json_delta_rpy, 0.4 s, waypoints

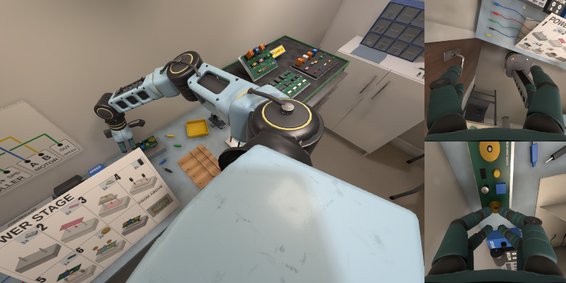R 586 -202 907, 7 12 -99, -88 48 0, 9, tips 18 -13 131, 19 13 131, -19 12 131, -19 -12 131. L 412 411 1268, 0 0 -100, 0 -100 0, 112, tips 19 66 131, 19 -66 131, -19 -66 131, -19 66 131. Base. Head -60 56. Camera 90 -61 1496, 28 -49 -83, -86 -50 0

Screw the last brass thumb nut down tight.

{"right": {"position": {"x": -5.7, "y": 2.8, "z": 0.3}, "rotation": {"roll": 0.0, "pitch": 0.1, "yaw": 21.3}, "thumb": {"thumb_x": 0.1, "thumb_y": 0.7, "thumb_z": 0.0}, "index": {"index_x": 0.0, "index_y": 0.1, "index_z": 0.0}, "middle": {"middle_x": 0.0, "middle_y": -0.5, "middle_z": -0.5}, "ring": {"ring_x": 0.0, "ring_y": 1.0, "ring_z": 0.0}}, "left": {"position": {"x": 0.0, "y": 0.4, "z": -0.1}, "rotation": {"roll": 0.1, "pitch": -0.1, "yaw": 0.0}}, "base": {"forward": 0.1, "left": 0.3, "turn_left": 0.0}}
